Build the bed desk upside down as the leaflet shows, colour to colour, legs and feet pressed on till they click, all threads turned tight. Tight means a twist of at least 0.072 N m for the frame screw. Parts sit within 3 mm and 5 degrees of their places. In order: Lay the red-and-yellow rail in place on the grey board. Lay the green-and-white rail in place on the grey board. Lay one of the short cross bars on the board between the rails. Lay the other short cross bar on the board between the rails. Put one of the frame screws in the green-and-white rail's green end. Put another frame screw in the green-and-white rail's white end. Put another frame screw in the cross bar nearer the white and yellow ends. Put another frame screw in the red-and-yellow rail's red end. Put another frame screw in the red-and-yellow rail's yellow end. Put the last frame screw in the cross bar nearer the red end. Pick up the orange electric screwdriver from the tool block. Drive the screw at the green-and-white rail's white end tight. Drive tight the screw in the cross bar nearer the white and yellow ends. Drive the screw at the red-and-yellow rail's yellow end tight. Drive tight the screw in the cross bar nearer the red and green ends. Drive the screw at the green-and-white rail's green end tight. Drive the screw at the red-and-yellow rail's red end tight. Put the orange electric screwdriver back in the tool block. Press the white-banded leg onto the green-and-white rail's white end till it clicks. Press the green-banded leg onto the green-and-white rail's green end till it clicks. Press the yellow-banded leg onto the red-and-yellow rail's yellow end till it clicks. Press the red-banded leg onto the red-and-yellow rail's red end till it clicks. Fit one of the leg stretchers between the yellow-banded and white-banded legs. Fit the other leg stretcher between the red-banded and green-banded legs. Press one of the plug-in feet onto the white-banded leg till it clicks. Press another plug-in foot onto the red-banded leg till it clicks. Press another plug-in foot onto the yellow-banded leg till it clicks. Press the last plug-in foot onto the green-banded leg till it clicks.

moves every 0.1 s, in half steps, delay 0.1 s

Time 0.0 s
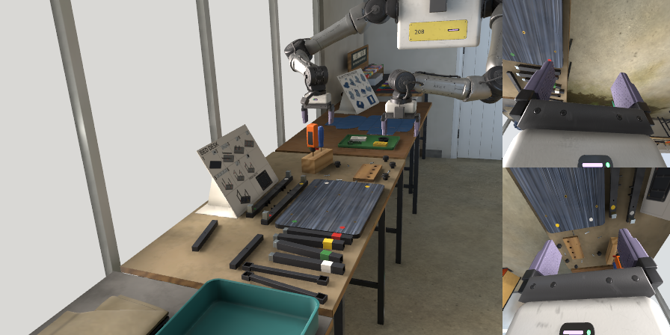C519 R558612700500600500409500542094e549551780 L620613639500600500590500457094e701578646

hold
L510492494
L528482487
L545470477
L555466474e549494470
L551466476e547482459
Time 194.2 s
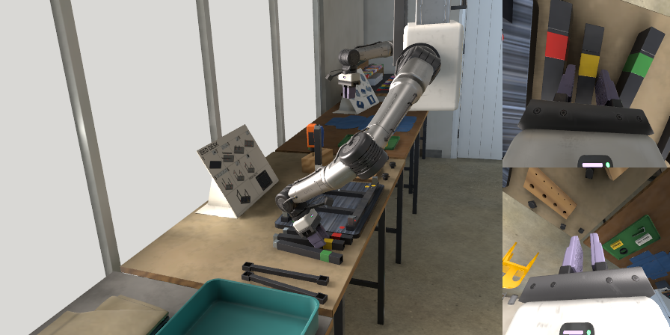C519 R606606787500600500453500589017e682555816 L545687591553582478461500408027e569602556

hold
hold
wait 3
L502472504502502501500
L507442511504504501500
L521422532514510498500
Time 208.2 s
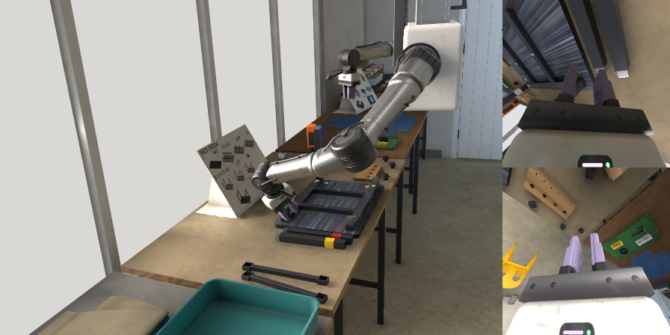C519 R606606787500600500453500589017e682555816 L521670611541589519426545449029e563598559

L515520466441456496500
L514520467442456499500
L513518472449460503500
L509514476459466503500
L507508482469476503500
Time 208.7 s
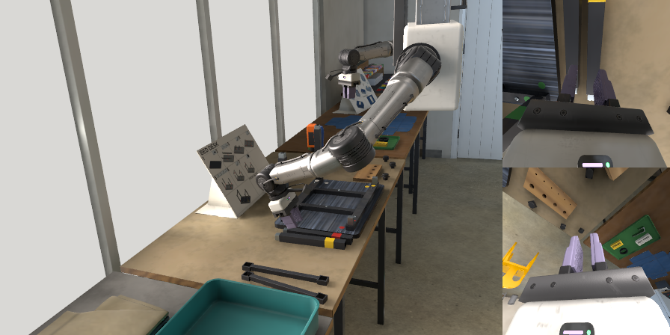C519 R606606787500600500453500589017e682555816 L524675604540591491453512413029e562598560

L504506488478484502500
L503504493486490502500
L503504497492494501500
L501502498
hold
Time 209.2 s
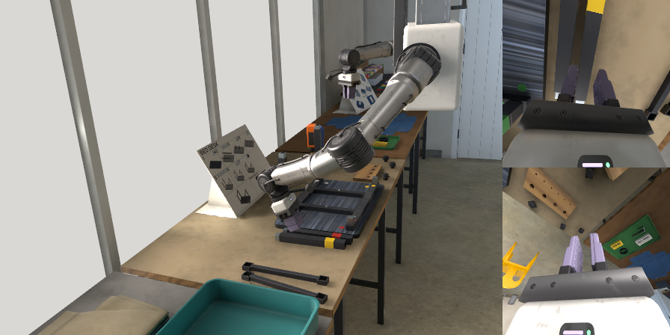C519 R606606786500600500453500589017e682555816 L525676602540590483461500408029e562599561

hold
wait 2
L500524500
L500548500
L504558501
L502548501
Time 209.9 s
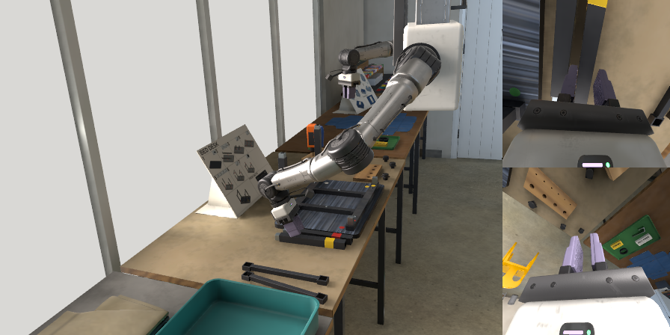C519 R606606787500600500453500589017e682555816 L525684602540590483461500408029e562603564

L500530500
hold
hold
L500498497500500500471
hold
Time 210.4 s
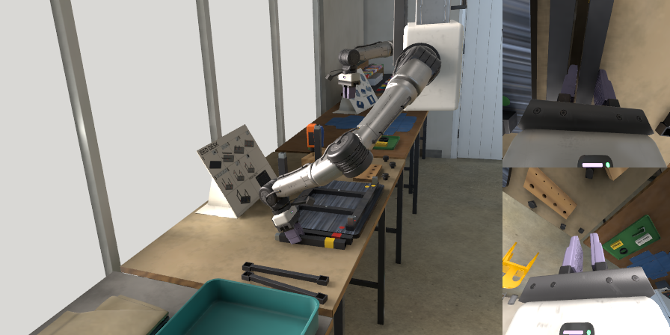C519 R606606787500600500453500589017e682555816 L525687602540590483461500408029e562604566

L500500500
hold
hold
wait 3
L502472501
L508442506506500499500e497468469
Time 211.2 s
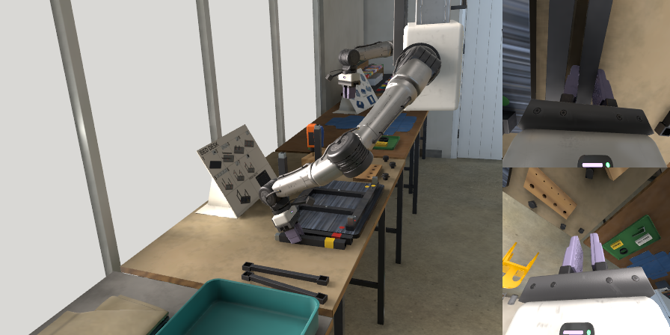C519 R606607786500600500453500589017e682555816 L526687602540590483461500408024e562604565

L526422521518506497500
L551422539532512492500
L573426559542518490500
L583430572546520491500
L583434582548522495500
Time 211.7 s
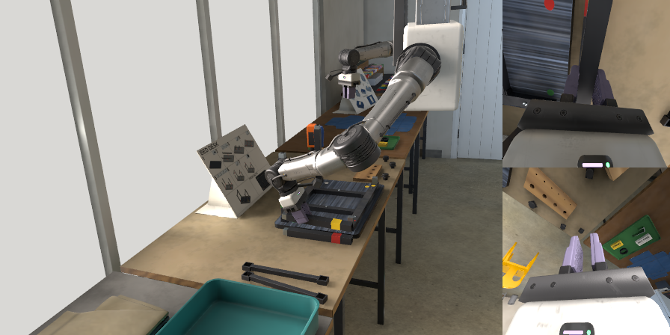C519 R606606786500600500453500589017e682555816 L537668611543590500453523415024e567595553

L582438586549524496500
L580444592550526499500
L579450597547526502500
L578456601547526505500
L575460604548528508500
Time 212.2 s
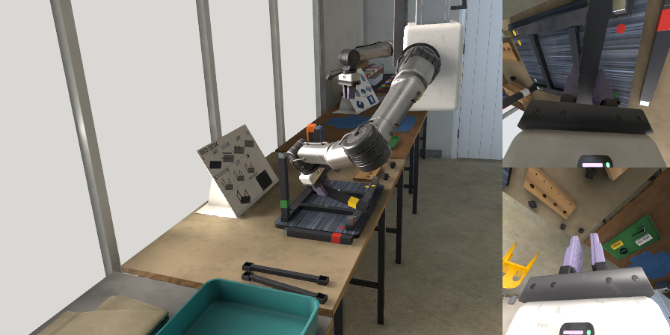C519 R606606787500600500453500589017e682555816 L557654634546585527437553443024e571597550

L573464607548528510500e497534529
L572464609548528513500e494538536
L572466609549528516500
L572466609547528518500
L571466606548526520500
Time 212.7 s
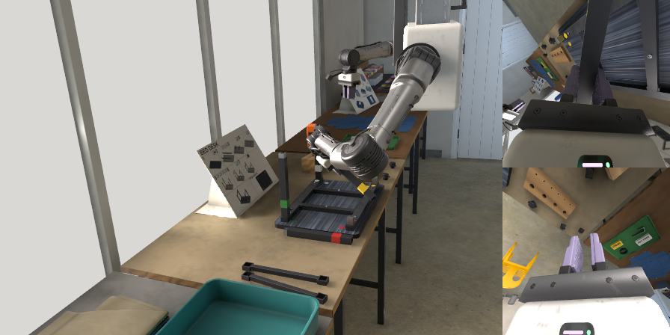C519 R606607786500600500453500589017e682555816 L576645662546574549420559486024e570608560

L571464606548526523500
L575464601550524527500
L580462598550524530500
L587462590549522532500
L589462584548518533500
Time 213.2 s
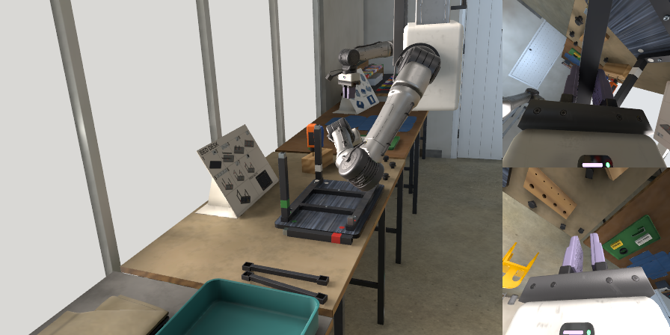C519 R606606786500600500453500589017e682555816 L595636688544559568410535527024e573622577

L584470568543514532500
L577478551537512527500
L553494533525508520500
L532508521516504513500
L514516508508502506500
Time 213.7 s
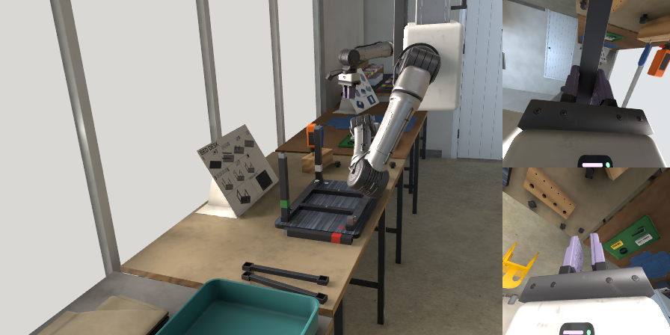C519 R606606787500600500453500589017e682555816 L614631702539545580410502543024e582632588

L506516502
hold
hold
hold
hold
hold
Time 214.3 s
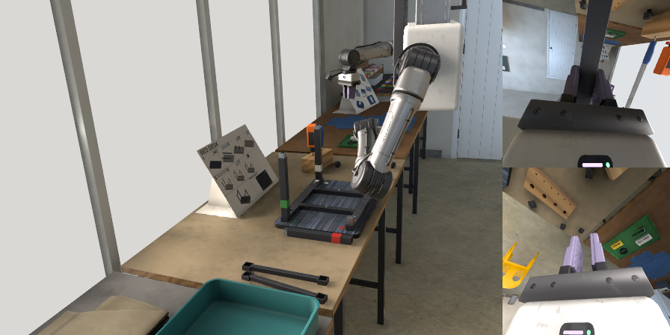C519 R606606787500600500453500589017e682555816 L615633703539544581410500543024e583633587

L500502500
L502506501500498500500
L502510501
L500510500
L500512500
L500510500
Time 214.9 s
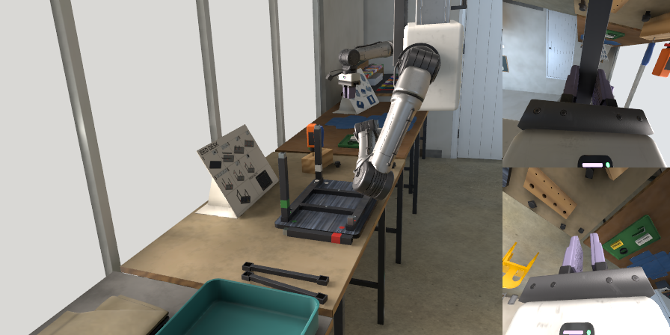C519 R606606787500600500453500589017e682555816 L615635703538544581409500542024e584633587

L500508500
hold
hold
hold
L500512500
L500526500
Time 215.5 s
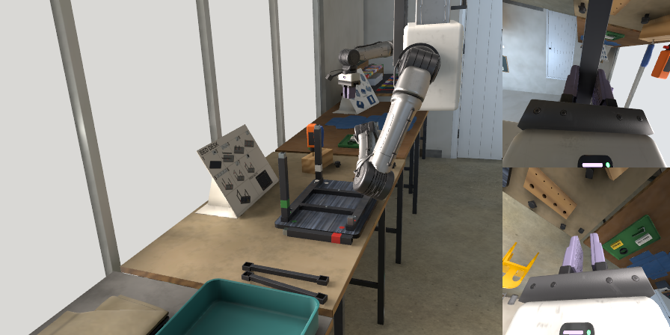C519 R606606787500600500453500589017e682555816 L615637703538544581409500542024e584633586

L500530500
L500526500
L502520501
L500520503
L502522504
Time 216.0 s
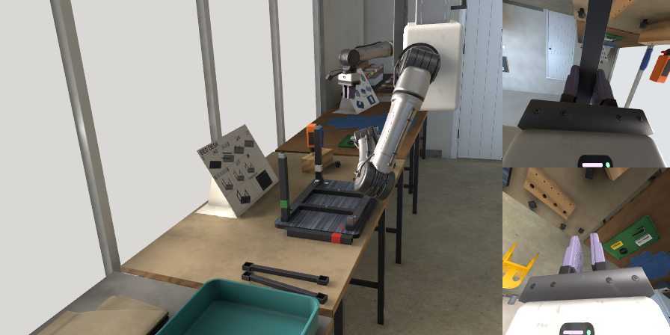C519 R606606786500600500453500589017e682555816 L615641703538544581410500543024e585633585

hold
hold
hold
L500508500
L500498500
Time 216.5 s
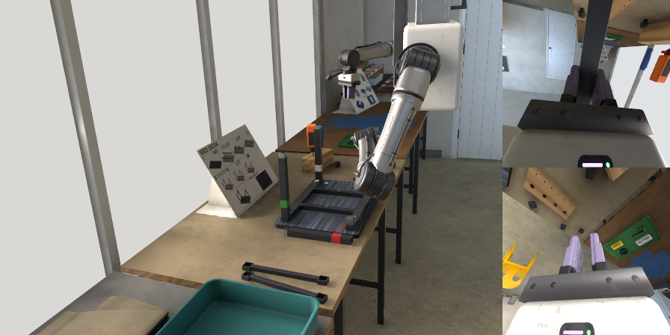C519 R606607786500600500453500589017e682555816 L615642703538543582410500543024e585633585

L498496499
hold
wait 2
L500498500499500502520
L500500500
hold
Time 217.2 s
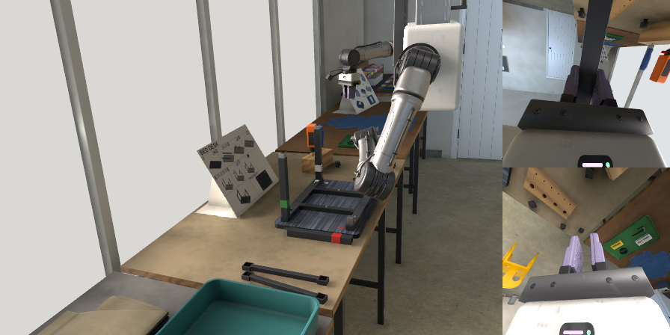C519 R606606786500600500453500589017e682555816 L615642703538543582410500543024e585633585

hold
hold
hold
hold
hold
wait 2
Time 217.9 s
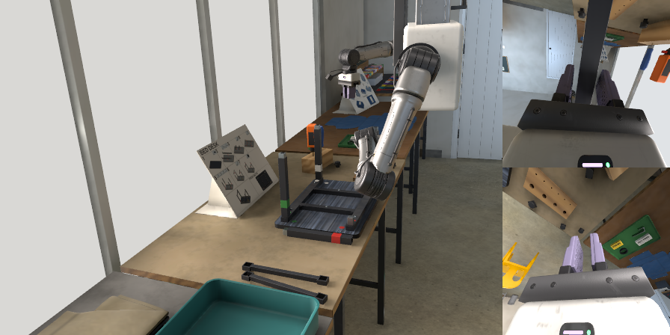C519 R606606787500600500453500589017e682555816 L615642703538544582410500543044e585633585

hold
L489490478498500499500
L476482453497500497494
L457494429484498487500
L447516419469498475500
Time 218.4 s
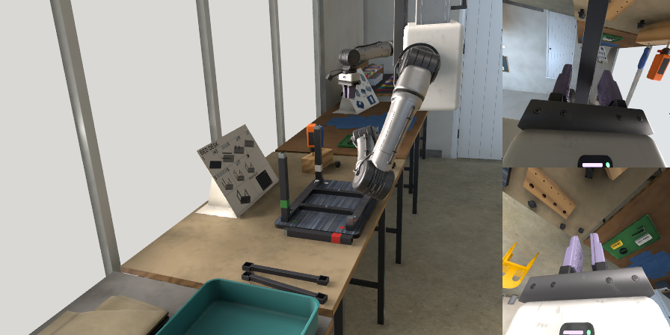C519 R606606786500600500453500589017e682555816 L611640695539546580409505542044e581628577

L440536416452496464500
L436548410443494459500
L437550403439488458500
L438546399436486461500
L440542396435484466500
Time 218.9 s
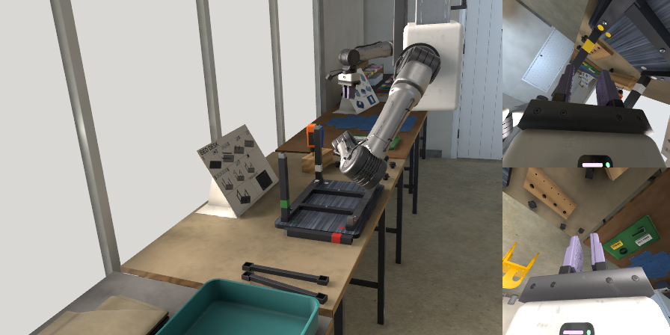C519 R606606786500600500453500589017e682555816 L595651670553564556417552520038e571612563

L440540396434482470500
L440540393432478473500
L440540393429476476500
L437540393430476482500
L437538393429476486500
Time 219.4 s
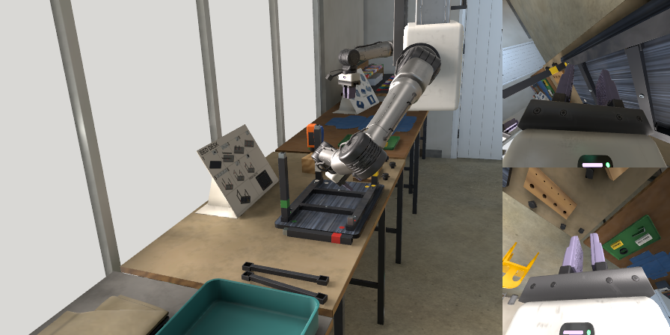C519 R606606786500600500453500589017e682555816 L579660643562575525433566467038e568601556

L437538390428474491500
L437538390428474494500
L436540392427474498500
L439538394429476502500
L444534406437480505500
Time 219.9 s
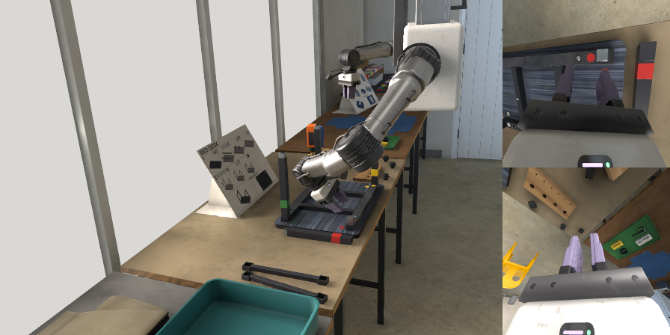C519 R606606787500600500453500589017e682555816 L563670615564576492450533420038e566596554

L453528421445484507500
L464522443461490507500
L474516462472494506500
L484510475482496503500
L491506485487498503500
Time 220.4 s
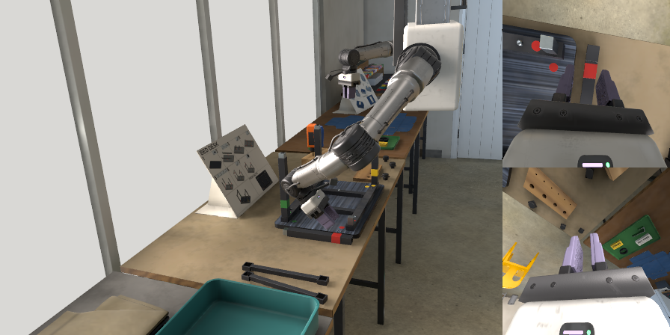C519 R606606787500600500453500589017e682555816 L554674601563573473458503409038e564596556

L495504493
hold
hold
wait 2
L500524500
L500548500
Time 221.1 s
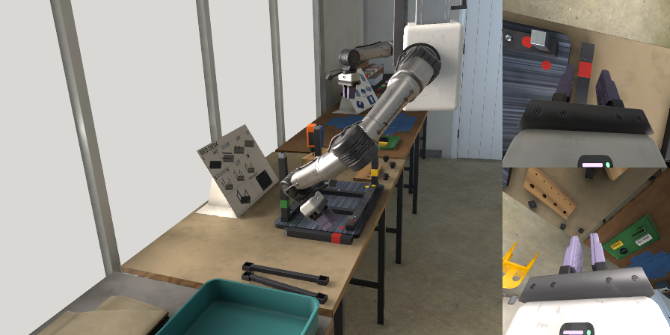C519 R606606786500600500453500589017e682555816 L554675600562573471458500409038e564597557

L503558500
L502550501
L500530500e496510515
hold
hold
